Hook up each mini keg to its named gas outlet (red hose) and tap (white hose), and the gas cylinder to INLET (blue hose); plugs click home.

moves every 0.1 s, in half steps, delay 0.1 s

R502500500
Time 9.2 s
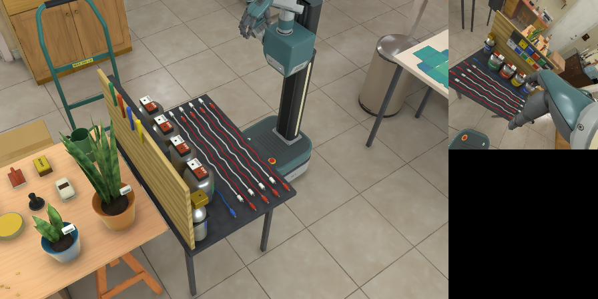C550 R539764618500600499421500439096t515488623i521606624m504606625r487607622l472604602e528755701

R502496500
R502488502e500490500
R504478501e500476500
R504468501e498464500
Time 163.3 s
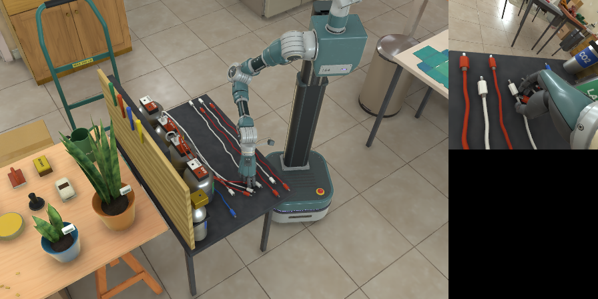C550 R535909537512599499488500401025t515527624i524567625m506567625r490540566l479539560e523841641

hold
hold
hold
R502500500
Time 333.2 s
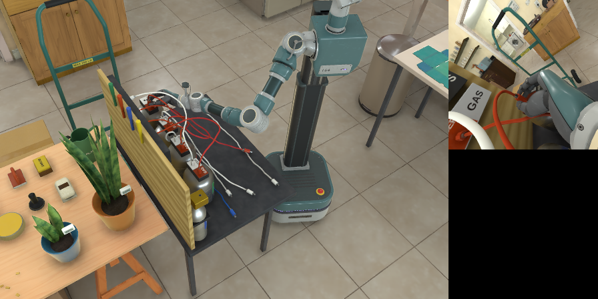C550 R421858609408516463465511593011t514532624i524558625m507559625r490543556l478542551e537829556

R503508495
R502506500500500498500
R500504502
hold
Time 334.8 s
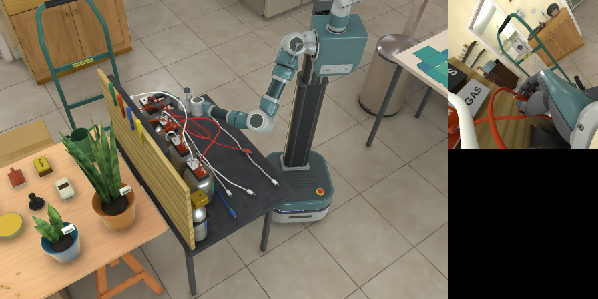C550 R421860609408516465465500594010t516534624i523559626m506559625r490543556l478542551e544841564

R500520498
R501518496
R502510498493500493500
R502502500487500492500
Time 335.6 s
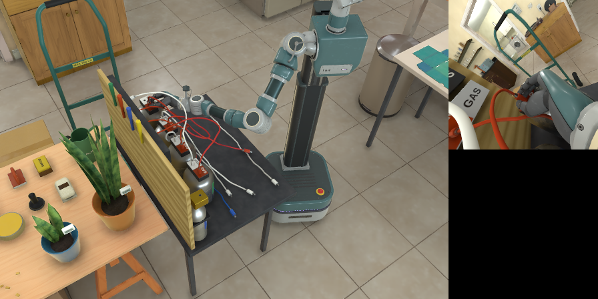C550 R421860609408516464465506593010t515533624i522558626m506559625r490543556l478542551e540834559

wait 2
Rt504530487i498484493m500486493l500500501
Rt502517494i500493497m500494497r500498503
R502502502t500501499i501503499m500503500r500499505l501498504
Rt499495501i501506500m500506501r500498506l501497507
Rt499494501i500506500m499506501
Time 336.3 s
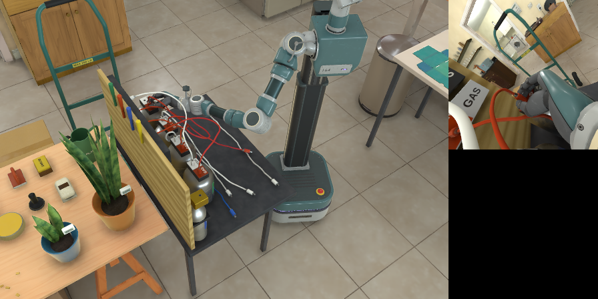C550 R421860609408516464465506593014t515532624i523561625m507561625r490541560l478541554e540834559

Rr500500502
Rt500498500m499504500r500500502l500500502
R502502502t500500499m499504500r500500502
Ri500499500r500500502
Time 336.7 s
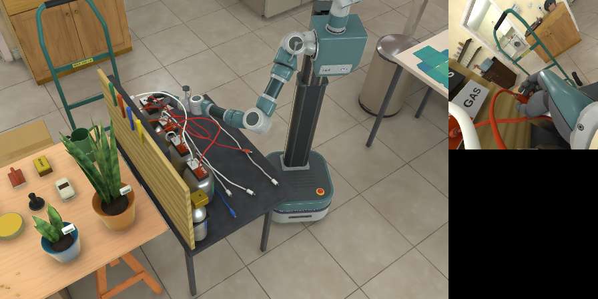C550 R421860609408516464465506593023t515528624i523566625m506565625r490541564l478539559e540834559

R503500504r500500502
R505498503m499503501
hold
R515498508
R535494515t500500501m500501501e506490487
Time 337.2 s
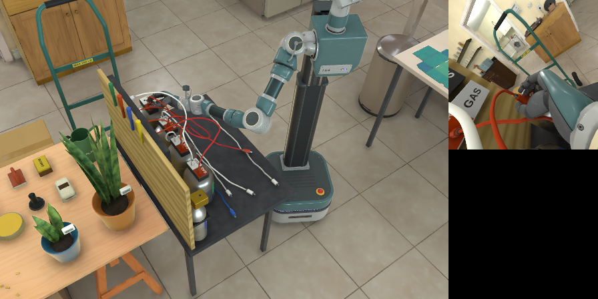C550 R421860609408516464465507593023t515528624i523565625m506567625r490541566l478539559e540833558

R556494524m500500501
R571498528m500499500
R576516531m501498499
R571538530m501498499
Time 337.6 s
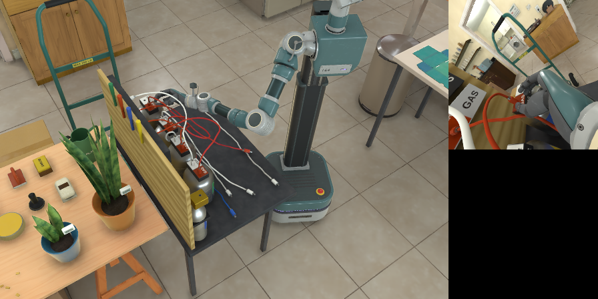C550 R433860614408517464465507593023t514528625i523565625m506568626r490541566l478539559e547834555

R565558529
R559572525m500499500e574570549
R543564518e564562549
R524536509e533532529
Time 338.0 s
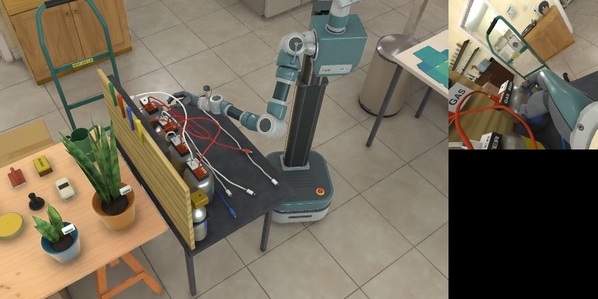C550 R446872620408517464465507593022t514528625i523565625m507566625r490541566l478539559e561847563

Re505508509
hold
hold
hold
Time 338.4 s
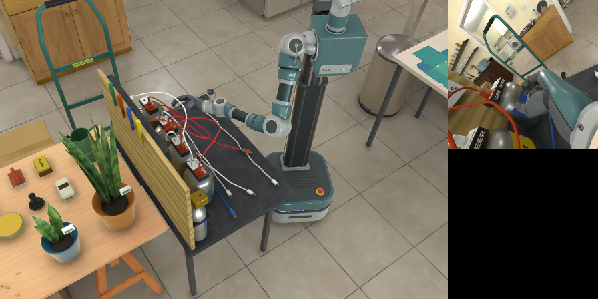C550 R447875620408516464465507593022t514528625i523565625m507566625r490541566l478539559e562848565

R510500515512488496500
R518502528523478494500
R522502537529474494500
R520502535530474495500
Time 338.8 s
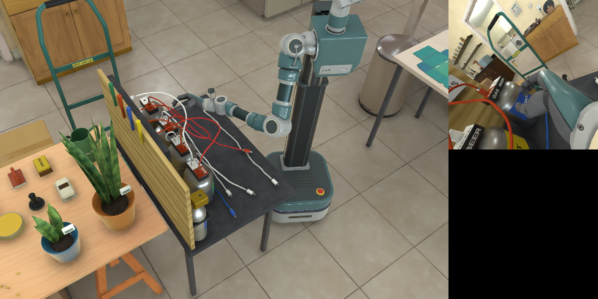C550 R449875623413523457456498590022t514528625i523565625m507566625r490541566l478539559e565853572

R519500532530474497500
R519496532530474497500
R517496532530474497500
R517498532530474497500
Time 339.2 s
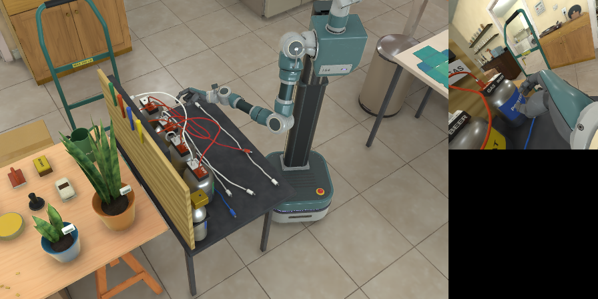C550 R453875630422536448440481577022t514528625i523565625m507566625r490541566l478539559e570860587

R517502530530474497500e509520570
R517502530530474495500e506516568
R515504530530474495500
R515506532528474496500
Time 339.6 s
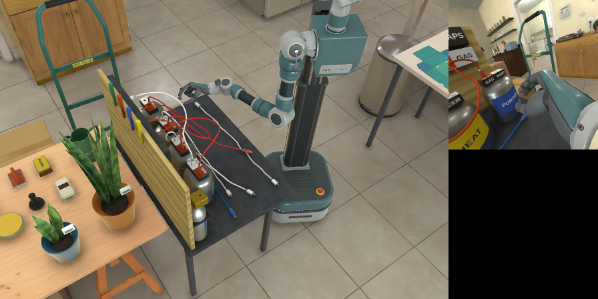C550 R457876636434550444426468559022t514528625i523565625m507566625r490541566l478539559e572864602

R515508532528474496500
R517510530529474494500
R517510530529474494500
R517512530529476494500
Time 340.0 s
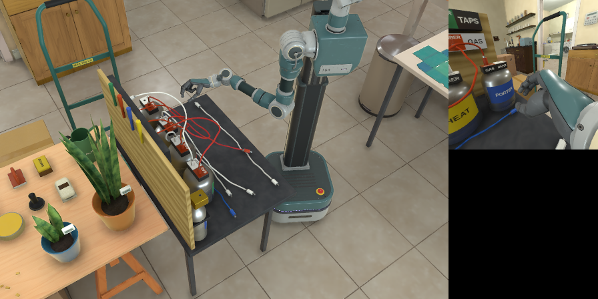C550 R460879642447564444415461536022t514528625i523565625m507566625r490541566l478539559e573865618

R517514530529476494500
R517514530529474492500
R517516530529474492500
R517516530529474492500e492490554
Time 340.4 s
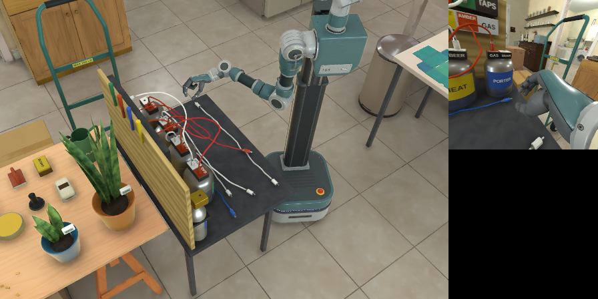C550 R464882649461578451409461511022t514528625i523565625m507566625r490541566l478539559e573863631

R516518528529476492500
R514516526529476492500
R516520524529476492500
R515520522529474492500
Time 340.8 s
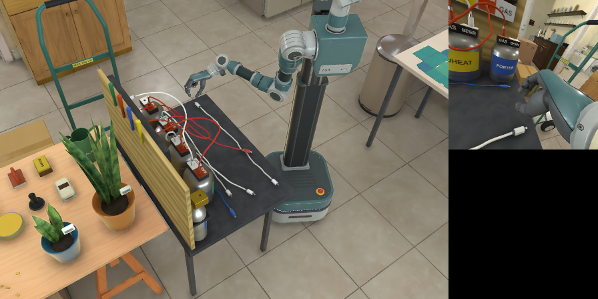C550 R466886655472588461407466490022t514528625i523565625m507566625r490541566l478539559e573862639

R515522520529474492500
R513522518529474494500
R510524515529474494500
R510526511529474492500
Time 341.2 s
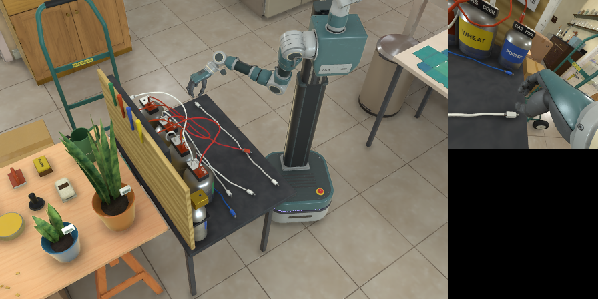C550 R470892661484596478410477464022t514528625i523565625m507566625r490541566l478539559e571857649

R507528505529476492500
R504532501529476494500
R504538497529474494500e483494509
R501540496527474494500
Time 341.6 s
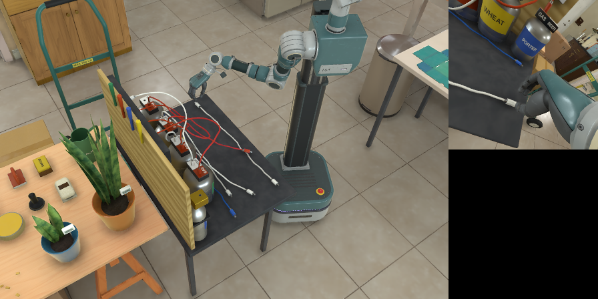C550 R471899663492600497417492444022t514528625i523565625m507566625r490541566l478539559e569855653

R501526496518484497500
hold
hold
hold
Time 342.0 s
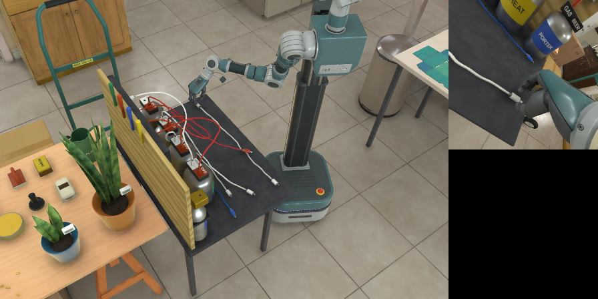C550 R471903663494600507423500436022t514528625i523565625m507566625r490541566l478539559e568855654

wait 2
R501500496
hold
R501500496
hold
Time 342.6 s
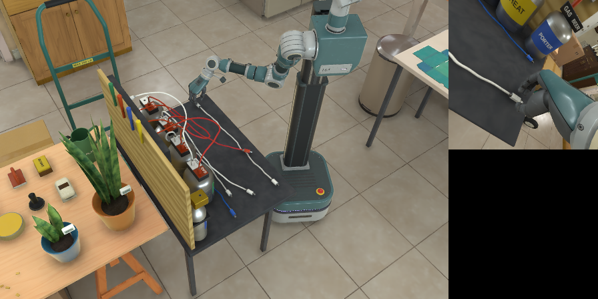C550 R471903662494600507423500436022t514528625i523565625m507566625r490541566l478539559e568855653

hold
R499514494500504500500
R496528488500506500500
R498536490500506500500
R501532496
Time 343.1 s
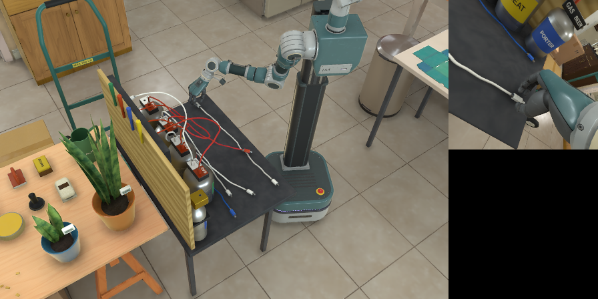C550 R471906662495600507422500438022t514528625i523565625m507566625r490541566l478539559e568856652

R504520499
hold
hold
R506510499t501504500i501498500m500497500
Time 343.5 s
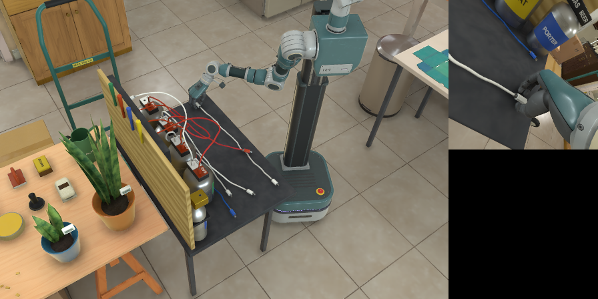C550 R470910661494600507421500439022t515528625i523565625m507566625r490541566l478539559e568856651

R506512499t500506500i500496500m500495500
Rt500507500m500495500
R506514499t500507499i500495500m500495500
Rt501508499i500495500m500495500
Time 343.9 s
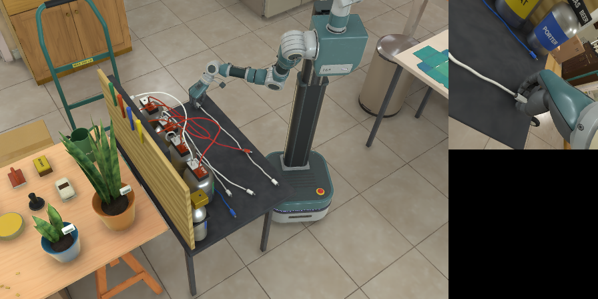C550 R471910661494600507421500439015t514530625i524561625m507561626r490541566l478539559e568856651

Rt501503499i500495500m500500499
Rt501509497i500498499m500497498
Rt502522493i498492497m499491496r500500498l501500498
Rt504533487i497487495m499486494r500500497
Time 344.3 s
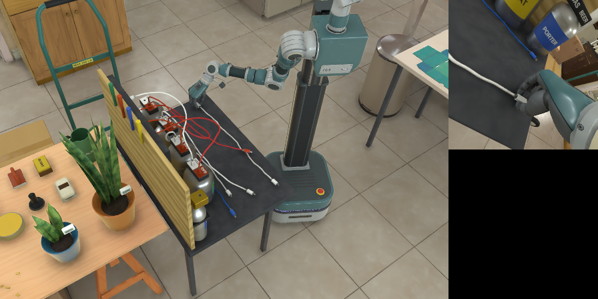C550 R470910661494600507421500439013t514531625i524559625m507559625r490541566l478539559e568856651

Rt505536484i497485493m499484492r500500497l501500497
Rr500500497
Rr500500497l501500497
R504510499t505532486i498485494r500500497
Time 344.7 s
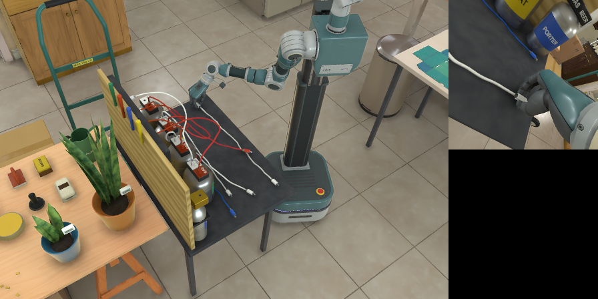C550 R471910661494600507421500439010t514533624i523559625m509559625r490540562l479539556e568856651

R502504500t504529488i498487495m497486494r500500497l500500498
R500496500t504527489i498488496r500501497l500500498
R502486500t503526490i498489496m497487494l500501498
R502478500t503525491r500501498
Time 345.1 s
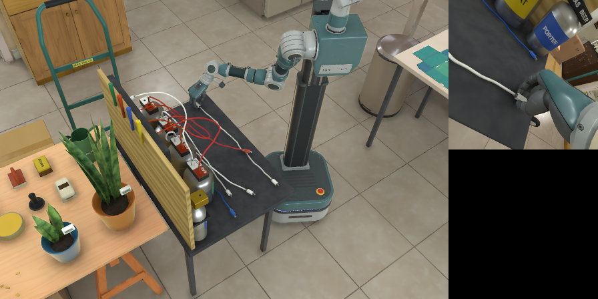C550 R470909661495600507421500439011t515533624i524559625m507559625r490541558l479539553e568856652

R502480498t503524491m498488494l500501499
Rt503523491i498489496m499488495r499501498l500501499
Rm499489495
hold
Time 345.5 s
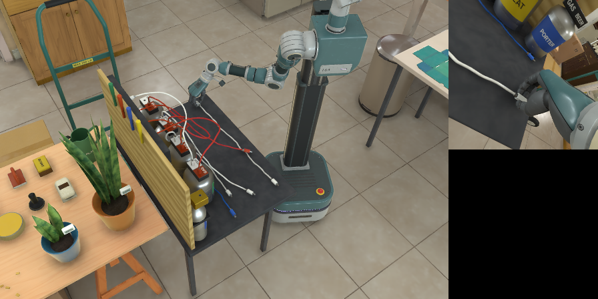C550 R470907661495600507421500439011t515533624i524559625m506559625r490542556l479541551e568856652

R502494500t502523492r500501499l500501499
R502472500490510503500t502522492e501502492
R500450500479520507500e504506489
R497442496471524508500e504506487
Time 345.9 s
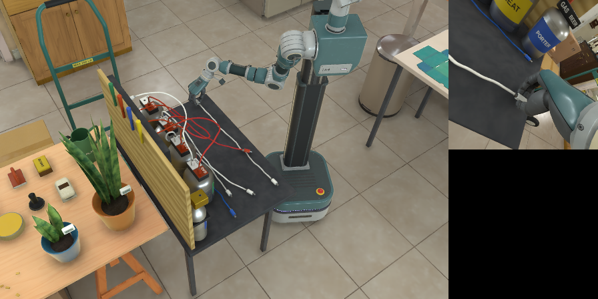C550 R470903661493600503418496443011t515533625i524559625m506559625r490543556l478542551e569856652

R493446495471524508500
R491450491471524508500
R490452489471524510500
R490452489471524510500
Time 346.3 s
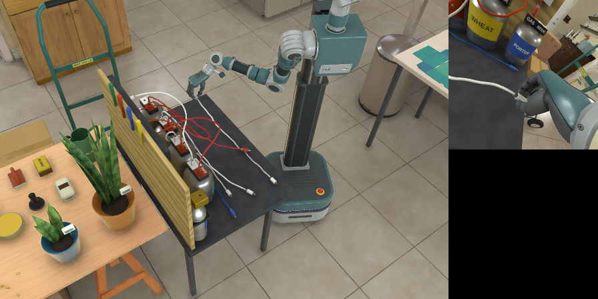C550 R468891659484597481410478463011t515533625i524559625m506559625r490543556l478542550e570858648

R492454489471524510500
R492454489471524510500
R492456489471524510500
R492458489471524510500e498514462
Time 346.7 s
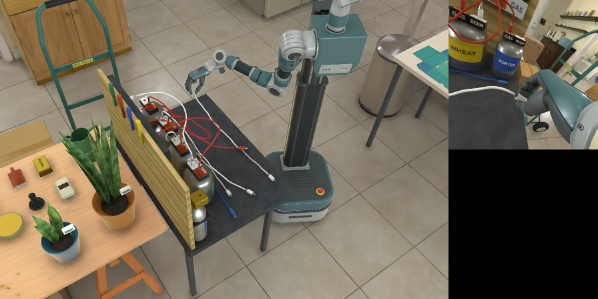C550 R465881657473590465407466485011t515533625i524559625m506559625r490543556l478542550e572860642

R492458489472524512500e498514458
R492458489472522512500e498512458
R494458489472522512500
R492460487472524512500
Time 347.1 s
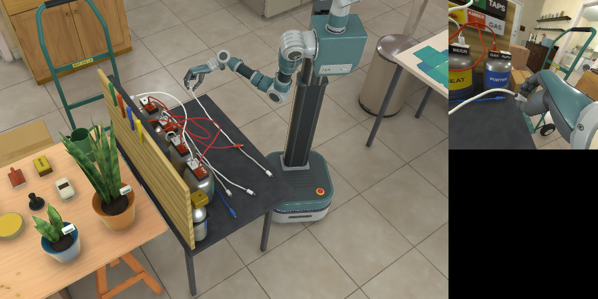C550 R463872654458578454410457509011t514533625i524559625m506559625r490543556l478542550e572863634

R492464485471524510500
R489466483471524510500
R489468481474524512500
R486470478473524510500
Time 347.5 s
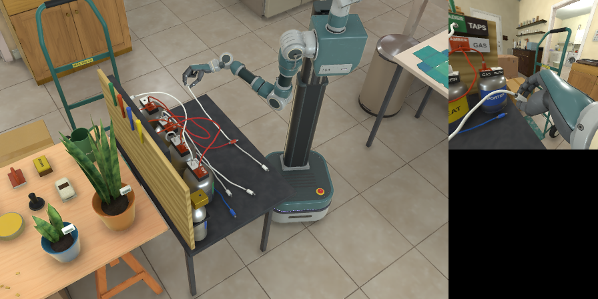C550 R460865651444564448417455533011t514533625i524559625m506559625r490543556l478542550e571865623

R485472478471524510500e484502432
R482474476471524510500e479500428
R482476474471524508500e479496426
R482478472471522506500e476492425
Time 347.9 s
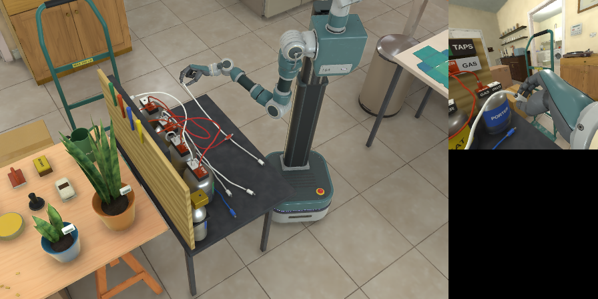C550 R456859646431549447428459556011t514533625i524559625m506559625r490543556l478542550e568865608

R479480471471522506500
R475484469469524507500
R473482470469524507500
R473484470468522505500
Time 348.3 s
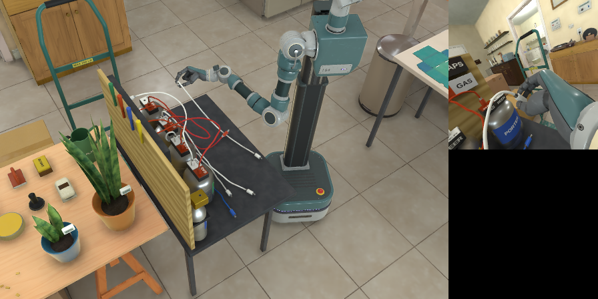C550 R451855641421535449439469573011t514533624i524559625m506559625r490543556l478542550e564862596

R473484472468520505500
R473486472468520505500
R471488472468522505500
R465492467468522505500
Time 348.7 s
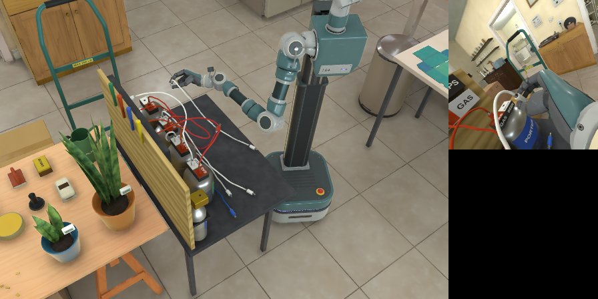C550 R444852634412520457454487588011t514533624i524559625m506559625r490543556l478542550e555853576

R460496464471520506500e458446436
R472498476483514505500
hold
hold
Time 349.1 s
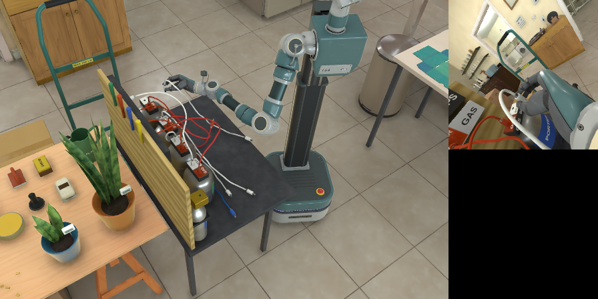C550 R438851629408512464463498593011t514533624i524559625m506559625r490543556l478542550e550846567

hold
hold
hold
hold
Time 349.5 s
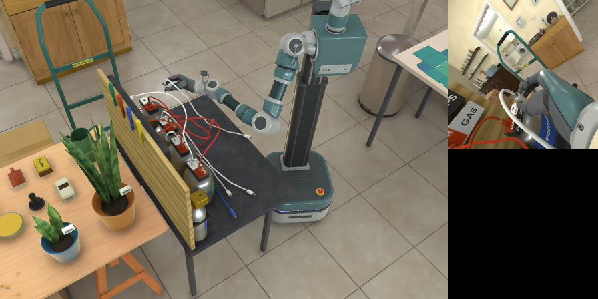C550 R438851630408512464463498593011t514533624i524559625m506559625r490543556l478542550e550846567

hold
R503498504
hold
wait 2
R468500489497500496500
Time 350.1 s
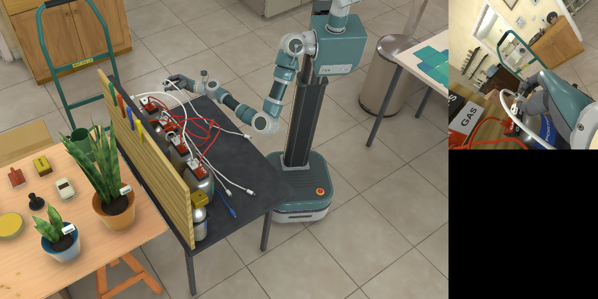C550 R438851630408512464463498593011t514533624i524559625m506559625r490543556l478542550e550846567

R434502476497500494500
R417502470497500492500
R421504474497502492500
R434504478
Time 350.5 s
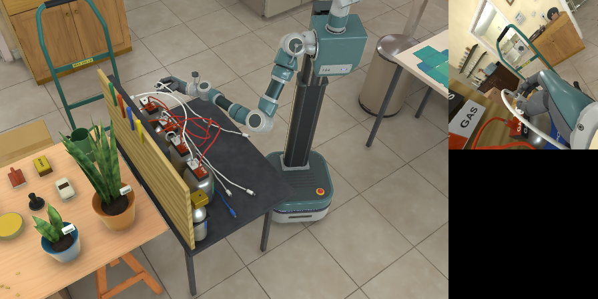C550 R424852625408515463463502593011t514533624i524559625m506559625r490543556l478542550e539840567

R448508480498500498500
R466512487
R479514493
R493512497
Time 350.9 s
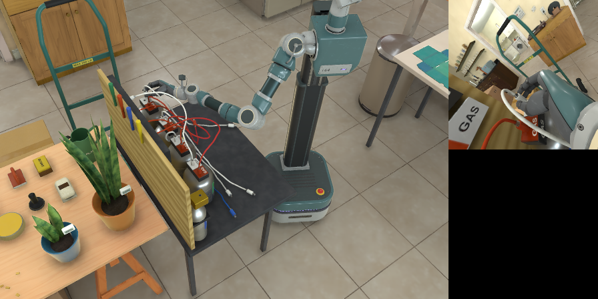C550 R414854621408515463463503593011t514533624i524559625m506559625r490543556l478542550e535839569

R500504500
R502500502500500498500
R502498502
hold
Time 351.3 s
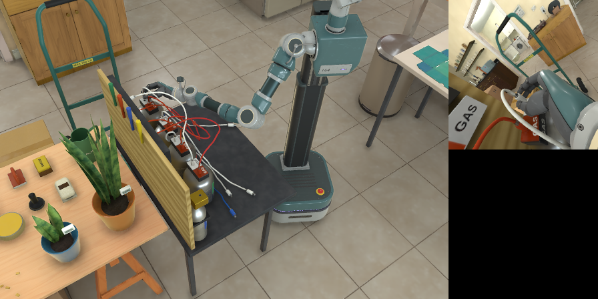C550 R413856621408516463463503593011t514533624i524559625m506559625r490543556l478542550e534840570

hold
hold
hold
R502498502
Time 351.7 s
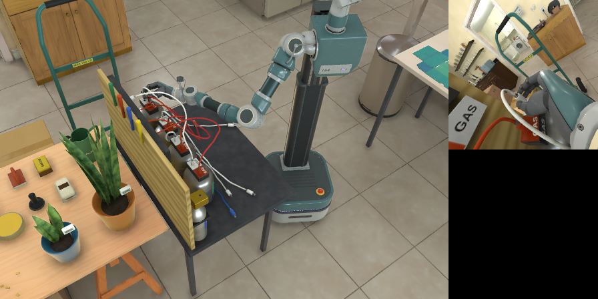C550 R413856621408516463463503593011t514533624i524559625m506559625r490543556l478542550e534839570

hold
hold
hold
R502506500
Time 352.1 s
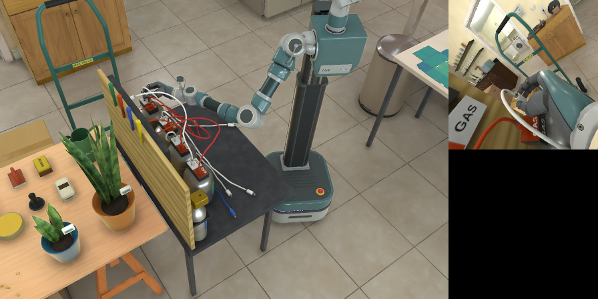C550 R413856621408516463463503593011t514533624i524559625m506559625r490543556l478542550e534839570

R504512499
R504516497500502498500
R504512499
R504510497
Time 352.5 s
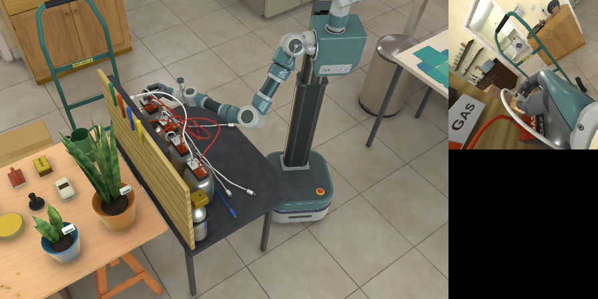C550 R413858620408516464464504593011t514533625i524559625m506559625r490543556l478542550e535840570

R503508495
R502506498t501522492i498489495m500489495
R500504502
Re492498503
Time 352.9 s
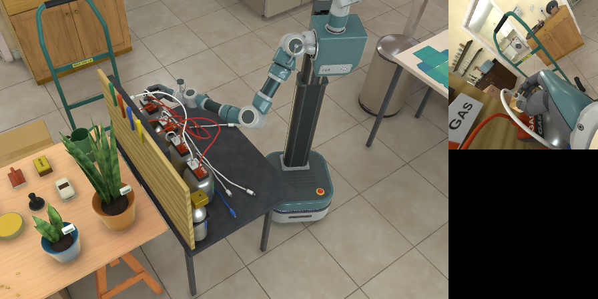C550 R414859620408516464465504593011t514533624i524558625m506559625r490543556l478542550e536841571

R500502500
hold
R502500500
hold
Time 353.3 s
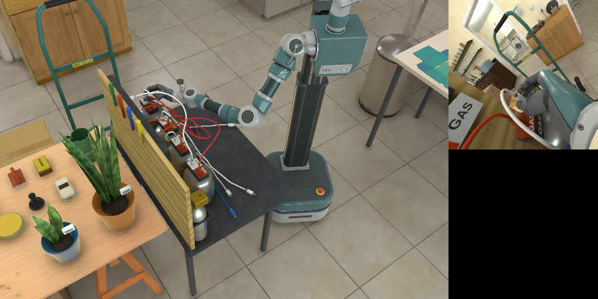C550 R413859620408517464464504593011t514533625i524558624m506559625r490543556l478542550e535841571

hold
R500510498507498503500t502525490i497487495m499487494
R500520498513498506500t503532486i497484494m499484492
R504522497513500504500t503533485
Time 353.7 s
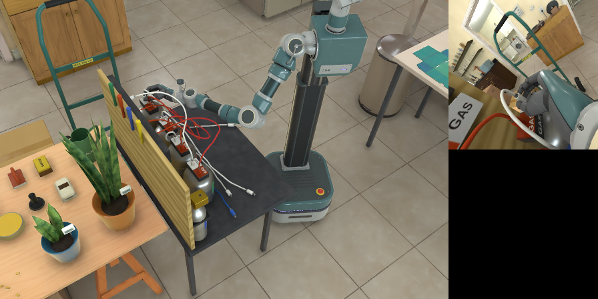C550 R413859620408516464464500593011t515533624i524559625m506559625r490543556l478542550e538846575

R504518497509500503500i497483493
R502516500506500501500i496482492
R502516502
R500516502502500498500t499533485
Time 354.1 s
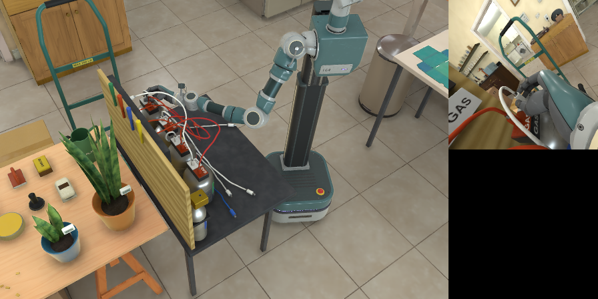C550 R413861620407515466464493593010t518533624i525559625m507558625r490543556l478542550e541850581

R498518500502500498500
R500518498t502534484i496484494
R500516498
R498508500495500495500
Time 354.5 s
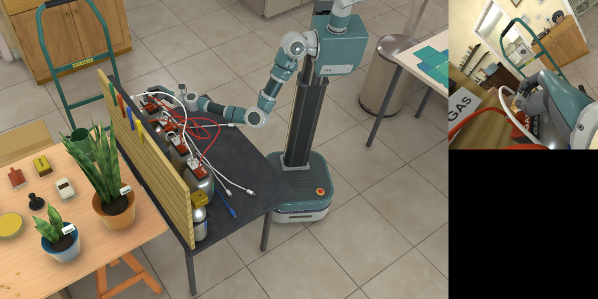C550 R414861620407515466464492593010t518533624i524559625m507558625r490543556l478542550e542851582

R496500503487500492500
R496500503
hold
R499502504
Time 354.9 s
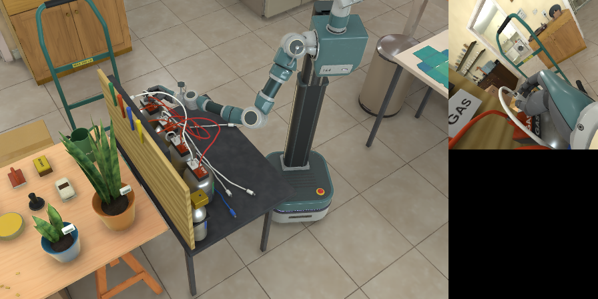C550 R414860620408516465464499593010t518533625i523559625m507557624r490543556l478542550e538845575

R499502504
hold
hold
hold
